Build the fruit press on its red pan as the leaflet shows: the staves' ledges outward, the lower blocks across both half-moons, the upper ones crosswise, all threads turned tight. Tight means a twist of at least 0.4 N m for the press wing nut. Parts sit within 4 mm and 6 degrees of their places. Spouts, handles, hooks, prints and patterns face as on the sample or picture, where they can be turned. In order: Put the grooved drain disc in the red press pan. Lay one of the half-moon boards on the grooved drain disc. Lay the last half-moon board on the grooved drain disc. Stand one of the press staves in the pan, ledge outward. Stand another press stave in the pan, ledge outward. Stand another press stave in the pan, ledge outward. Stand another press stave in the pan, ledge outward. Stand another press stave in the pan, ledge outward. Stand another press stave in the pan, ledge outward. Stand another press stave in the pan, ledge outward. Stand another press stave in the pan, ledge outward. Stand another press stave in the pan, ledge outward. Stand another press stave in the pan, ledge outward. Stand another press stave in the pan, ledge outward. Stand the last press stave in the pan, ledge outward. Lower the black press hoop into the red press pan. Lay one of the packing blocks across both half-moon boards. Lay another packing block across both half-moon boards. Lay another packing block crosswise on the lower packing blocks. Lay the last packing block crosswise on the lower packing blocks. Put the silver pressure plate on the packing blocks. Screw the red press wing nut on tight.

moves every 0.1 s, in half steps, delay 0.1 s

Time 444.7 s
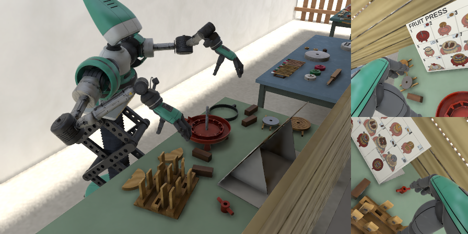C531 R496663490499600500597501476096t515488623i521606624m504606625r487607622l472604602e398654488 L559643583501600500403501524096t515512623i521394624m504394625r487393622l472396602e511634662

hold
R501494494500504500500 L503506507500498500500
R505484485500510500500 L508514515498492500500
R511470471500518500500 L516528529496486501500
R515458458500528498500 L523542544494480501500
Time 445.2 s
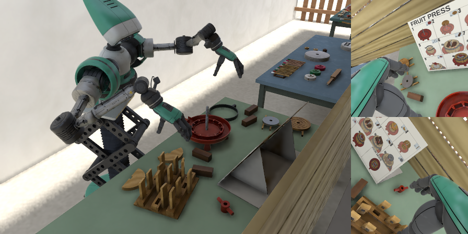C531 R497660486499600500595501469096t515488623i521606624m504606625r487607622l472604602e398649487 L561646586501600498402501519096t515512623i521394624m504394625r487393622l472396602e511636664

R516452452500534498500 L531554558492474501500
R516450450500534500500 L536562567492470501500
R515456458500528500500 L537568571491468503500
R511468469498520500500 L537570573490466500500
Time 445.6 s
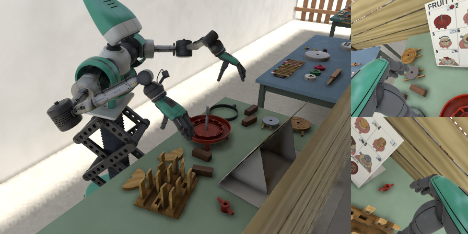C531 R500651476500600500586501449096t515488623i521606624m504606625r487607622l472604602e400632486 L568659598501600492400501499096t515512623i521394624m504394625r487393622l472396602e510644674

R505484483500512500500 L537570573490466498500e487534553
L537568573490466498500
R500498498 L537568573490468498500
L537570571490468498500
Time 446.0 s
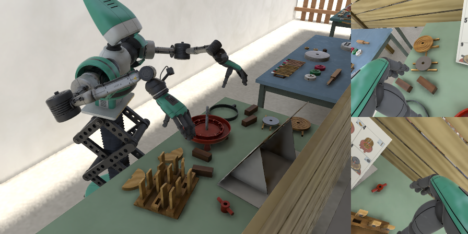C531 R501649474500600501583501444096t515488623i521606624m504606625r487607622l472604602e400628486 L576673613504599485403500475096t515512623i521394624m504394625r487393622l472396602e507652685

L537570571492466497500
L537570573492466497500
L537570573491466494500
L537570573491466494500e484522526
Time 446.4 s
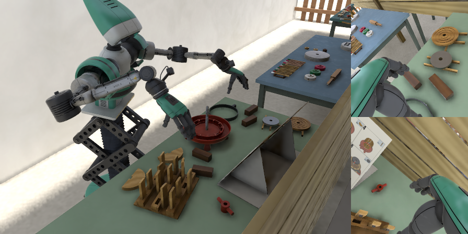C531 R501649474500600500583501444096t515488623i521606624m504606625r487607622l472604602e400628486 L584688628511597480412500453096t515512623i521394624m504394625r487393622l472396602e503658691

L535570571493466495500e485518520
L537568571493466493500
L535570571493466493500
L535570571493468493500
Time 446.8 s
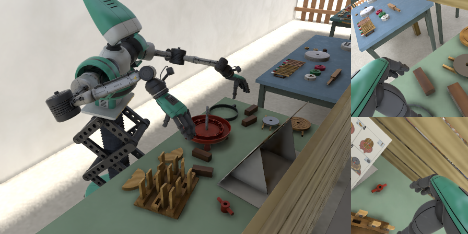C531 R501649474500600500583501444096t515488623i521606624m504606625r487607622l472604602e400628486 L592702643520596478426500433096t515512623i521394624m504394625r487393622l472396602e500662694

L532562564493470493500
L529554555495472493500
L522542542497478493500
L516530529499486496500
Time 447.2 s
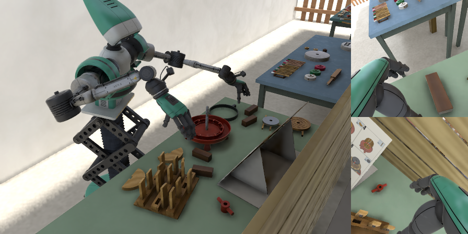C531 R501649474500600500583501444096t515488623i521606624m504606625r487607622l472604602e400628486 L599714654528594479440500420096t515512623i521394624m504394625r487393622l472396602e499666693

L507516517498492498500
hold
L500500502
hold
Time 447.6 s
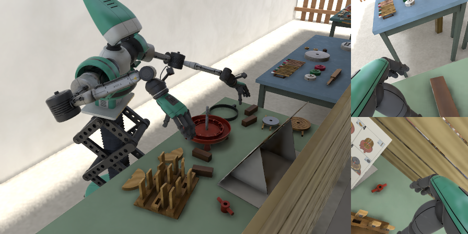C531 R501649474500600500583501444096t515488623i521606624m504606625r487607622l472604602e400628486 L600716657530593479443500418096t515512623i521394624m504394625r487393622l472396602e499667692

hold
Lt500501499i500498499
Lt500508497i500491496m500495498r500498499
Lt499515492i500484491m500490494r500492495l499495497
Lt501520487i500479485m500481487r500483489l499489492
Lt501517487i500483488m500482486r500481487l498482484
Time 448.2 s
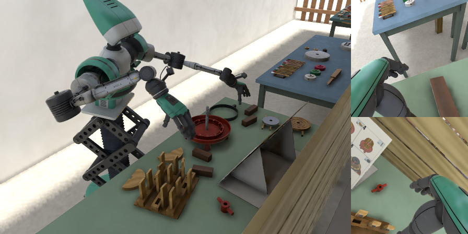C531 R501649474500600500583501444096t515488623i521606624m504606625r487607622l472604602e400628486 L600716656530593479443500418096t515523618i521385620m504387621r487388619l471393601e499667692

Lt499509492i500490490r500488491l499487487
Lt499505495i500495494m500493494r500493494
Lt500502497r500496496l499496495
Ll499498497
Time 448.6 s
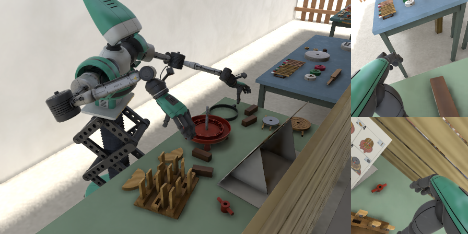C531 R501649474500600500583501444096t515488623i521606624m504606625r487607622l472604602e400628486 L600716656530593479443500418096t515535608i521371608m504371609r487373607l470378587e499667692

Lt500501499r500498498l500499499 B502502498
Ll500499500 B507508491
Ll500500501 B514517481
R506500503498500500500 Ll500499499 B521526472
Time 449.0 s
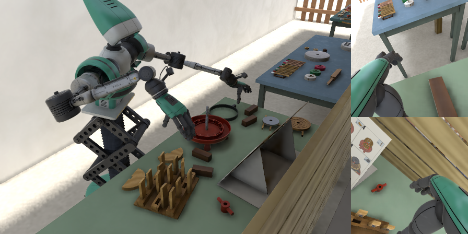C531 R500649474500600501582500443096t515488623i521606624m504606625r487607622l472604602e400628489 L602715654530593479442500419096t515537606i521370607m504369608r487369604l469375584e504667693

B527534465
R505498505 B533539458
B537543452
B540546449
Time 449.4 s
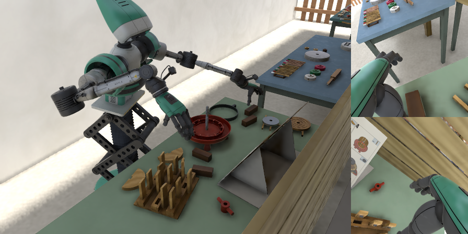C531 R500648476500600500575500434096t515488623i521606624m504606625r487607622l472604602e402629503 L621716645527593476433500425096t515537606i521370607m504369608r487369604l469375583e529667693

B541548447
B542548447
B540547448
B538544452
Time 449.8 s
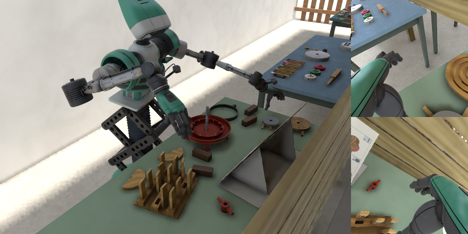C531 R500648479500600500565500424096t515488623i521606624m504606625r487607622l472604602e407629520 L645716628523593472423500436096t515537606i521370607m504369608r487369604l469375583e561667689

B533539457
B528533464
B522526471
B515518480
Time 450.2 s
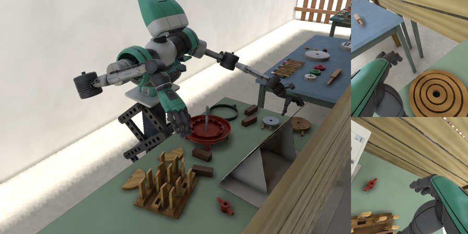C531 R501649481500600500555500417096t515488623i521606624m504606625r487607622l472604602e412629532 L662717611519593469416500446096t515537606i521370607m504369608r487369604l469375583e584667683

B507510489
hold
hold
hold
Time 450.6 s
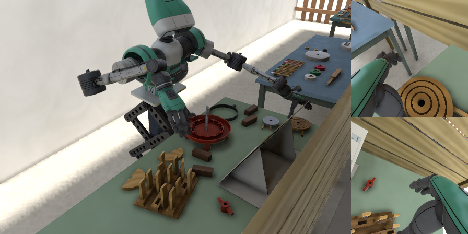C531 R500648481500600500553500415096t515488623i521606624m504606625r487607622l472604602e413629534 L665716607518593469414500448096t515537606i521370607m504369608r487369604l469375583e587667681

hold
R504500501
hold
hold
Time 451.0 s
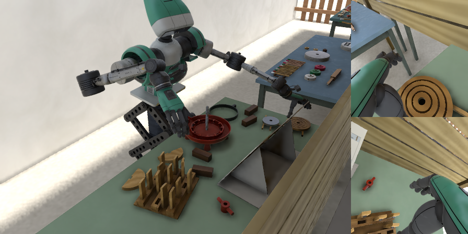C531 R500649481500600500553500415096t515488623i521606624m504606625r487607622l472604602e413629534 L665716607518593469414500448096t515537606i521370607m504369608r487369604l469375583e587667681

hold
hold
hold
L500508498
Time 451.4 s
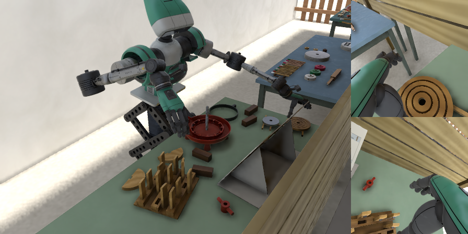C531 R500649481500600500553500415096t515488623i521606624m504606625r487607622l472604602e413629534 L665716607519593469414500448096t515537606i521370607m504369608r487369604l469375583e587667681

L499518494
L498530488500502500500
L496534485
L498530489
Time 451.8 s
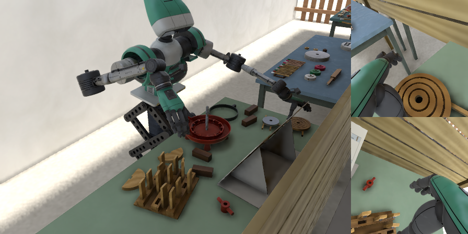C531 R500649481500600500553500415096t515488623i521606624m504606625r487607622l472604602e413629534 L664722605518593469414500449096t515537606i521370607m504369608r487369604l469375583e586669679

L499522492
L499512496
hold
hold
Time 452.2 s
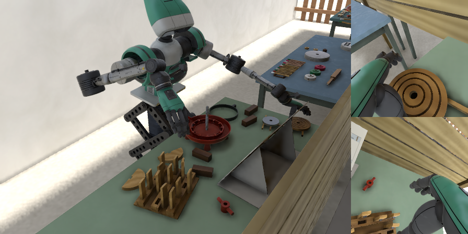C531 R500649481500600500553500415096t515488623i521606624m504606625r487607622l472604602e413629534 L664725604518593469414500449096t515537606i521370607m504369608r487369604l469375583e586670677

hold
L500508498
L501516496
L499522496500502500500
L498518500
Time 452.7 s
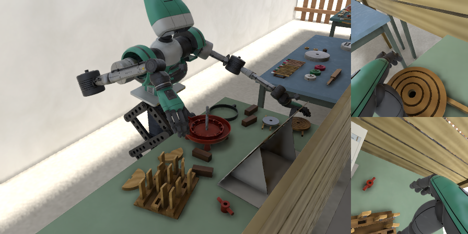C531 R500649481500600500553500415096t515488623i521606624m504606625r487607622l472604602e413629534 L664728603518593469414500449096t515537606i521370607m504369608r487369604l469375583e585671676

L500512502
hold
hold
L500498500
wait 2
L500498500
hold
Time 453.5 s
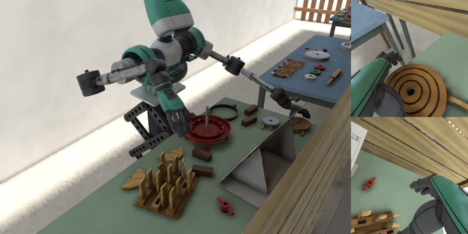C531 R500649481500600500553500415096t515488623i521606624m504606625r487607622l472604602e413629534 L664729603518593469414500450096t515537606i521370607m504369608r487369604l469375583e585671676

L500498500
L500498500
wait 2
Lt500495505i500505505m500506505r500506505l502505506
Lt500489509i500511510m500512510r500511510l503510511
Lt500488509i500512510m500512510r500512510l502511511
Lt500490507i500513510m500512509r500512509l501511510
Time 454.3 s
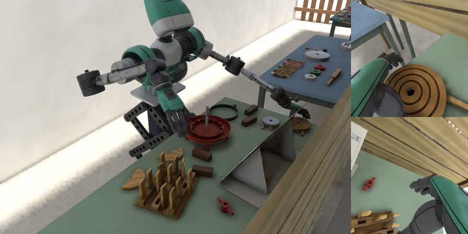C531 R500649481500600500553500415096t515488623i521606624m504606625r487607622l472604602e413629534 L664729603518593469414500450096t515530613i521377614m504377615r487376611l471382591e585671676

Lt500497503i500507505m500505504r500506504l500505504
Lt500507494i500505502m500506503r500506504l500504503
Lt500503497i500509504m500501500r500507504l500506504
Lt500492503i500513505m500504500r500507504
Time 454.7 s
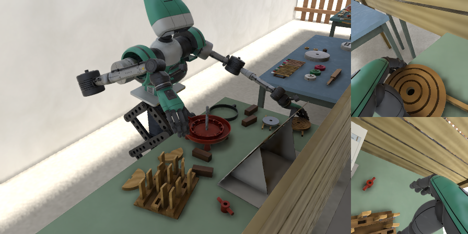C531 R500649481500600500553500415096t515488623i521606624m504606625r487607622l472604602e413629534 L664729604518593469414500450096t515529613i521386620m504386621r487386618l472392600e585671676

Lt500480509i500517505m500506500
Lt501479509i499516504m500506501
Lt500479508i499520506m500508503r500505501l499499499
Lt500478507i499522507m500509504r500507501l499500500
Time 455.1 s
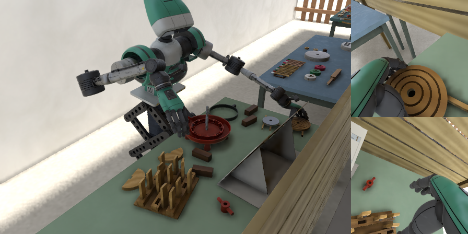C531 R500649481500600500553500415096t515488623i521606624m504606625r487607622l472604602e413629534 L664728603518593469414500450096t516524617i522389621m504389621r488390621l472397603e585671676

Lt499479506i499523507m500509503
Lt498485504i499519506m500507502r500503501
Lt497492501i499516505m500505501r500503501l500498499
Lt496497500i499515505m501504501r500502501
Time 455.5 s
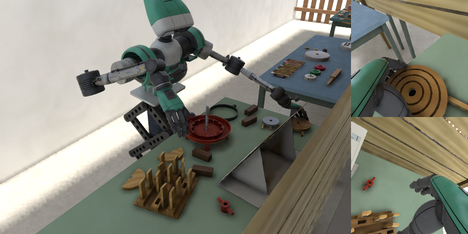C531 R500649481500600500553500415096t515488623i521606624m504606625r487607622l472604602e413629534 L664728603518593469414500450096t517523618i522387621m504388622r488394621l472399604e585671676

Lt496500499i499513505m501504501r500501500
Li499513505m501505501
Lt497497500i499515505
Lt498493502i499520506m500507501r500503501
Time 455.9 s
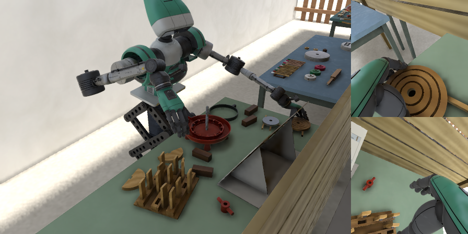C531 R500649481500600500553500415096t515488623i521606624m504606625r487607622l472604602e413629534 L664728603519593469414501450096t515524617i522387621m504388622r488394621l472398603e585671676

Lt498488504i498522507m500508502
Lt499484505i498525507m500509502r500504501
Lt498483505i498526507
L500498500t498486504i498521506r500503501
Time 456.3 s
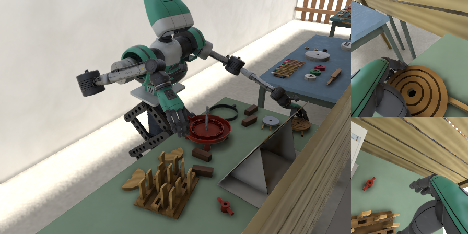C531 R500649481500600500553500415096t515488623i521606624m504606625r487607622l472604602e413629534 L664728603519593469414501450096t516523617i522388622m504389623r487395621l472398603e585671676

L500486500t497493502i498518506m500505501r501502500
L500468500t497497500i499516505m501504501r501501500
L496452499500502500500t498499499i499514505m501503501
L474458496500512500500t499500499i499510503m501502500
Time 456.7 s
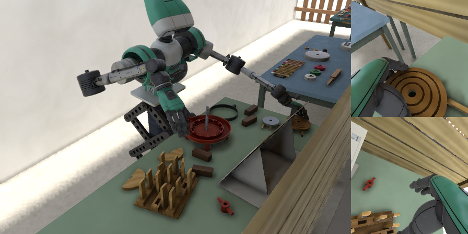C531 R500649481500600500553500415096t515488623i521606624m504606625r487607622l472604602e413629534 L664723603518593469413500450096t516523617i522398625m504388623r487393621l472398603e586670678

L443478491500528502500i499497499r501503501e503494555
L417486488500538502500t499499500m500506501r501504501e501496571
L405478487500544500500t499493503i499496499m500507502r501504501e498492573
L399468486500544500500t501480507i500504500m499504501r500495498l500493495e497488566
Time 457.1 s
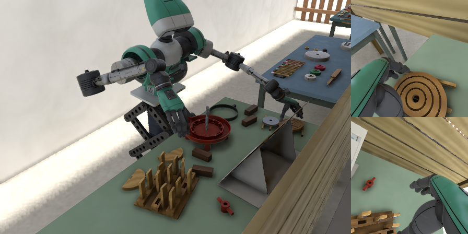C531 R500649481500600500553500415096t515488623i521606624m504606625r487607622l472604602e413629534 L649718601511593465404500472096t514522617i521396625m505393624r488397622l472397603e586669690

L397460483500544502500t502476507i500509501m499504500r500495498
L397458483500544502500t501506498i501491496m499494499r500492497
L399456484498544502500t500515495
L411460486498538502500t499515495m500494499l499497498
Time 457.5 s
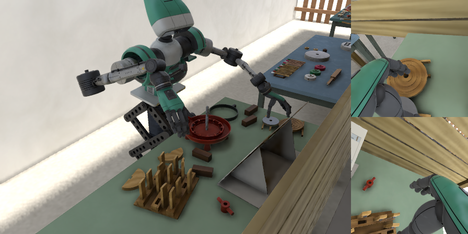C531 R500649481500600500553500415096t515488623i521606624m504606625r487607622l472604602e413629534 L628709598500593463400501502096t516517620i521393623m504391623r488389619l473394601e586666701

L449476492500522502500t499500501i500498499m500499499
Lt500495501i499506502m500503500
Lt501486504i499512503m500507501
Lt501482504i499513503m500507501
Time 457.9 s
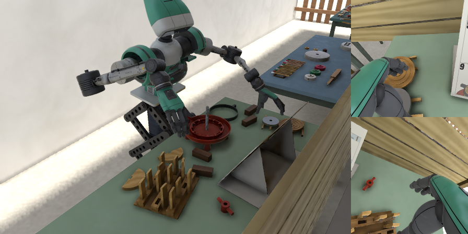C531 R500649481500600500553500415096t515488623i521606624m504606625r487607622l472604602e413629534 L621706597496593464401500512096t515514620i521396624m504392623r488388618l472393600e585665703

L500498500t501482504i500509502
L504502501500498498500t499514495i501484494m500489496r500495498l500496497
L518508503498494498500t499525491i501475489m500483492r500490494l500491493
L538520506498488498500t499529488i500477488m500479488r500486490l498487489
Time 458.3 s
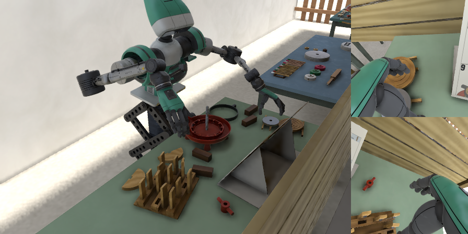C531 R500649481500600500553500415096t515488623i521606624m504606625r487607622l472604602e413629534 L622707597497593463401501510096t515517620i521388620m504386620r488384616l472389598e585665702

L557528509496480497500t498519488i500482487r500486488l497486486
L573536512495474495500t500510491m500489492
L587542512495470493500t501505494l499495495
L591544513495468493500t501502497l500498497
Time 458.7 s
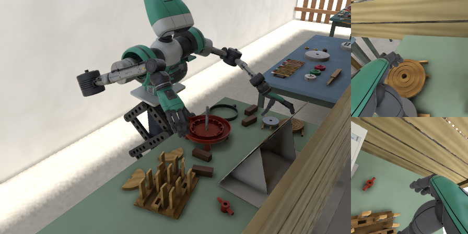C531 R500649481500600500553500415096t515488623i521606624m504606625r487607622l472604602e413629534 L635713599504592461400503496096t514535608i521371608m504371610r488370605l470376585e585667700

L583540512495470493500r500499500l500499499
L567534511497476493500
L547524508499484494500
L530512505499490496500
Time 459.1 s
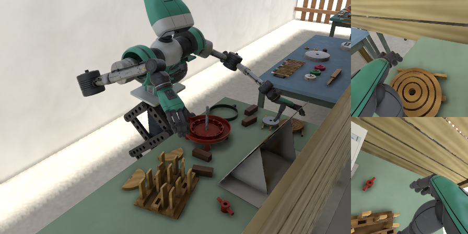C531 R500649481500600500553500415096t515488623i521606624m504606625r487607622l472604602e413629534 L651721601515591461403506477096t515536606i521370607m504369608r488369604l469375583e584671693

hold
L502500500500498498500
hold
hold
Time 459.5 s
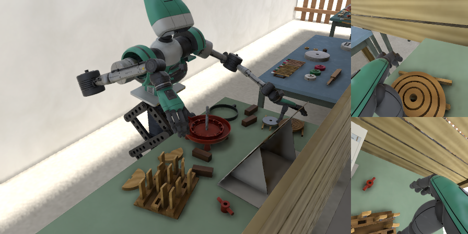C531 R500649481500600500553500415096t515488623i521606624m504606625r487607622l472604602e413629534 L654722601518590461404508474096t515536606i521370607m504369608r488369605l469375583e584672691

L500508500e503496496
L498518498
L498526498
L498530500
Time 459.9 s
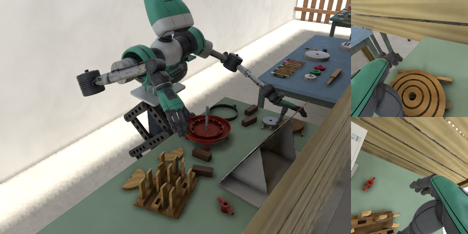C531 R500648481500600500553500415096t515488623i521606624m504606625r487607622l472604602e413628534 L654724601518590461404508474096t515536606i521370607m504369608r488369605l469375583e584672690

L500526500
L500520500
L500510500
hold
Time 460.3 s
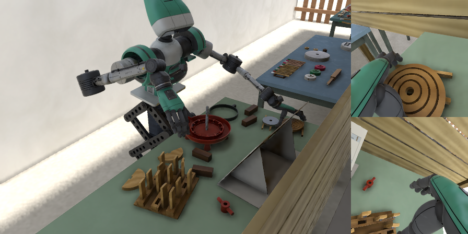C531 R500649481500600500553500415096t515488623i521606624m504606625r487607622l472604602e413628534 L654730601518590461404508474096t515536606i521370607m504369608r488369605l469375583e583674689

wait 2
Lt500495505i500505505m500506505r500506505l502505506
Lt500489509i500511509m500512509r500512510l502510510
Lt500488509i500512510m500513510r500513510l502511511
Lt500491507i500513509m500512509r500513509l501510509
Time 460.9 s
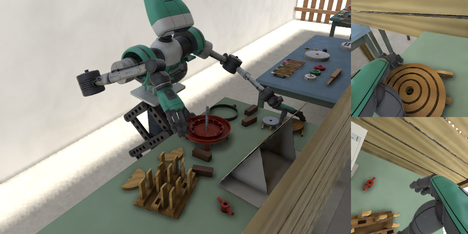C531 R500649481500600500553500415096t515488623i521606624m504606625r487607622l472604602e413628534 L654730601518590461404508474096t515530612i521378614m504377615r488377612l471382591e583674689

Lt500499502i500500499m500499499r500504502l500502502
Lt500502498i500501499m500497497
Lt500501498i499502500m500498498r500498499
Lt500494502i499506504m500503502r500503502l500503503
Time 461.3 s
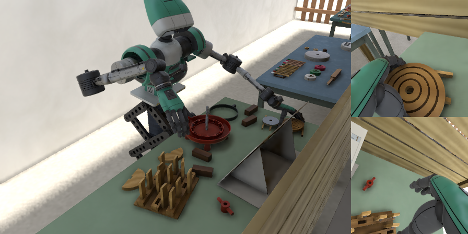C531 R500649481500600500553500415096t515488623i521606624m504606625r487607622l472604602e413628534 L654729601518590461404508474096t515527615i522381615m504381617r488384616l471387596e583674689

Li500506504m500504502
Lt500493504i500507504m500504502r500504502
Lt500492503i500509504m500504502r500503502l501503502
Lt500491504i499510504m500504502r500503502l500503502
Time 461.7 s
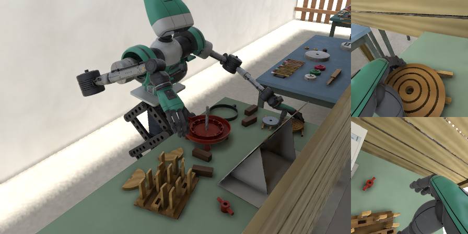C531 R500649481500600500553500415096t515488623i521606624m504606625r487607622l472604602e413628534 L654729601518590461404508474096t515524616i521382617m504384619r488387618l471390598e583674689

Lt500490504i499512505m500505502r500503502l500503502
Lt499491503i499513505m501506502r500502501
L500502500t498490504r500503501
Lt498489504i499514506
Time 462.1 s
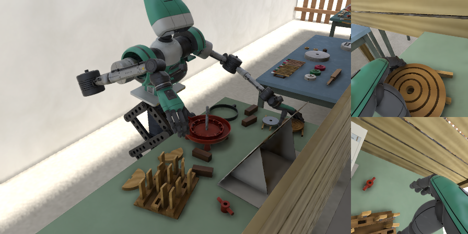C531 R500648481500600500553500415096t515488623i521606624m504606625r487607622l472604602e413628534 L654729601518590461404508474096t515522618i521383618m504386620r488390620l472393601e583674689

Lt498487504m501506502
hold
Lt499485505i499515506
L500496500i499517506m501507502r500503501
L500486500t499484505
L502474498t498482505
L504466499
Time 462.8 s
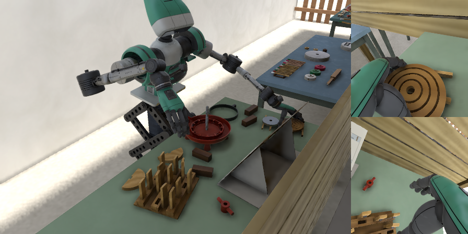C531 R500649481500600500553500415096t515488623i521606624m504606625r487607622l472604602e413628534 L654728601518590461404508474096t515522618i522384618m504386621r488390620l472393601e584673690

L502464500t499480506i499518506m501508502r501503501
L500468500
L500478500
hold
